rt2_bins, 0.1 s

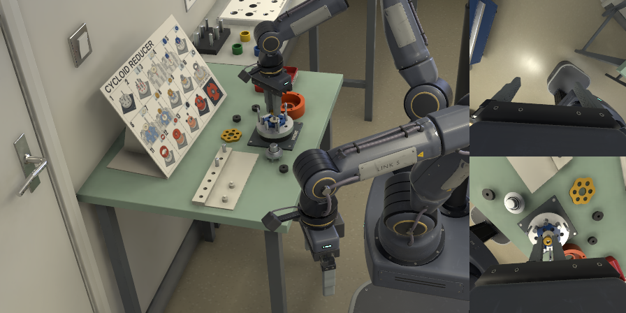R 471 -189 90, 0 0 -100, 86 -51 0, 17. L 203 461 200, 0 0 -100, 47 -88 0, 110. Base. Camera -10 1367 1186, 29 -74 -61, -95 -30 -9

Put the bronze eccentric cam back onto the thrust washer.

0 128 128 127 128 128 128 255 128 128 128 128 128 128 0 128 128 128
